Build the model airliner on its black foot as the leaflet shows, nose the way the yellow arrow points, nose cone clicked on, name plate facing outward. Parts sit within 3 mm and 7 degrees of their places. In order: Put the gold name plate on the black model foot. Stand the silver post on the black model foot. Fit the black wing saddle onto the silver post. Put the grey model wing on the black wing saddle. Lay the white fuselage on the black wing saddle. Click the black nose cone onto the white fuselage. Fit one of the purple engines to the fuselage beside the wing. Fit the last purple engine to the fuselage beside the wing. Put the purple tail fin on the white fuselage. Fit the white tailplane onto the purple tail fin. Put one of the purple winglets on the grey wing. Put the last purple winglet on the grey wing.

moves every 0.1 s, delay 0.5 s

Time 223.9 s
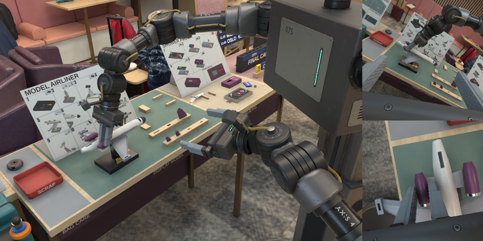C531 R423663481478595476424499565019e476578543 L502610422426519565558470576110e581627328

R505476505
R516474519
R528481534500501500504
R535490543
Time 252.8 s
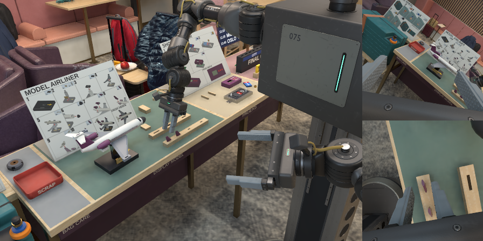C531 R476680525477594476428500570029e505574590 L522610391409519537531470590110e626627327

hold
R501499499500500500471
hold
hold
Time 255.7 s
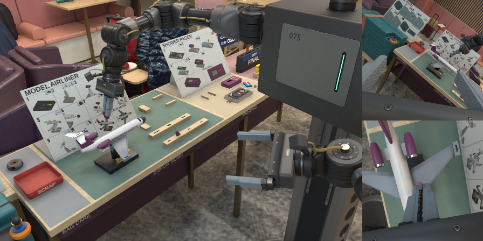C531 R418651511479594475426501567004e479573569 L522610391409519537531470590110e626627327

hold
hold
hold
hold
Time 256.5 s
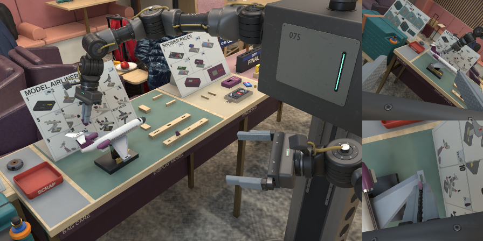C531 R398661517478594476426500567004e469577553 L522610392409519537531470590110e627627327

hold
hold
R496501496
R493503492500499500500
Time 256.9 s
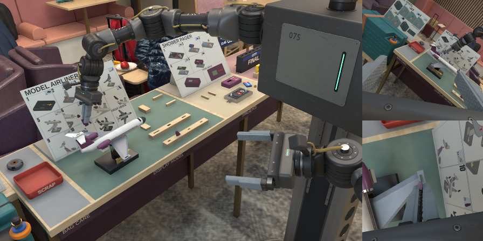C531 R398661517478595476426500567004e469577553 L521610391409519537531470590110e627627327

R492505491
R494506493
R497505496
R499504499
R500503500
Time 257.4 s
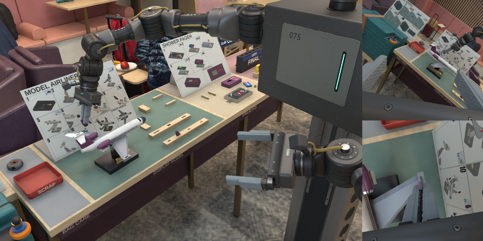C531 R397661515478594475425500567004e468577552 L522610392409519537531470590110e627627327

R500503500
R500503500
R500503500
R500503500
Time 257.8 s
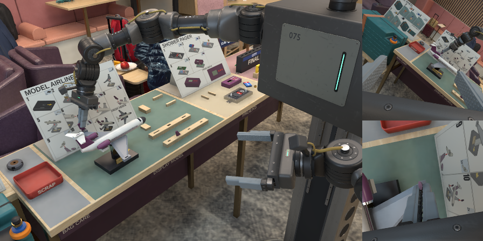C531 R395664513479595475425500566004e466578547 L521610391409519537531470590110e627627327

R500503500
hold
hold
hold
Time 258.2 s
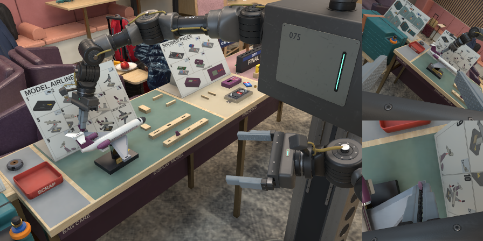C531 R395665513478595475425500566004e466579546 L522610391409519537531470590110e627627327

hold
hold
R501499501
hold
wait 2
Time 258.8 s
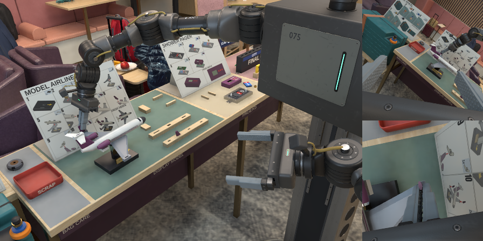C531 R394666513478595475425500566004e466580546 L522610391409519537531470590110e627627327

R500499500
R500498500
R500497500
R501497500
R500497500
R500497500
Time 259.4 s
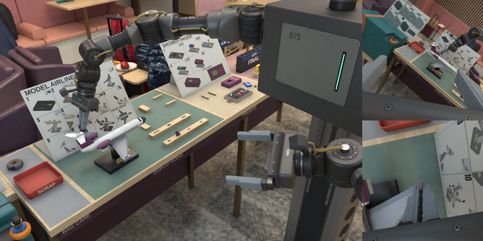C531 R395666513478594475425500566004e466580546 L522610391409519537531470590110e627627327

R501495500
R502492502
R507490506
R511491511500501500500
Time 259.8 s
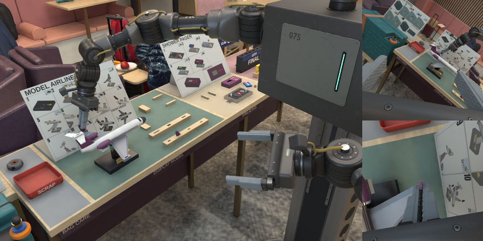C531 R395665513478595475425500566004e466579547 L522610391409519537531470590110e627627327

R510494509
hold
hold
hold
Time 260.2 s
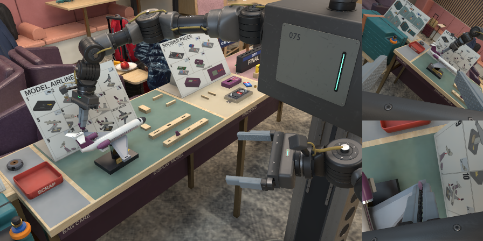C531 R395663513478594475425500566004e467578548 L521610391409519537531470590110e627627327

hold
hold
R496502497
R492504493
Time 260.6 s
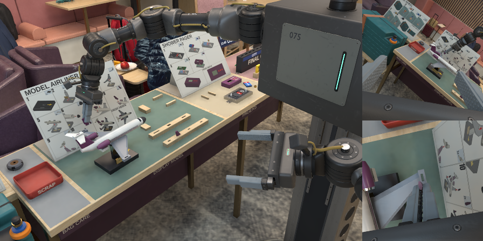C531 R398660517478594476426500567004e469577553 L522610392409519537531470590110e627627327

R491507491
R493507492
R496506496
R499503500
